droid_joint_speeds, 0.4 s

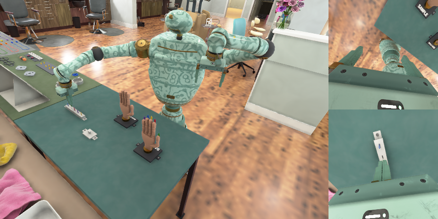R joints 63 74 -59 71 114 -103 -40, 450 -588 63, 0 -1 -100, -92 38 0, 0. L joints 140 49 -104 112 164 -121 103, 391 222 343, 0 1 -100, 0 -100 -1, 110. Torso joints 330. Base. Camera 1256 188 749, -80 -16 -58, -25 97 7

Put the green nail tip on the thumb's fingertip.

[0.36, -0.08, -0.19, 0.69, 0.21, -0.39, 0.97, 1.00, -0.01, 0.00, 0.00, 0.00, -0.01, 0.00, 0.00, 0.00, 0.002, 0.000, 0.000, 0.000]
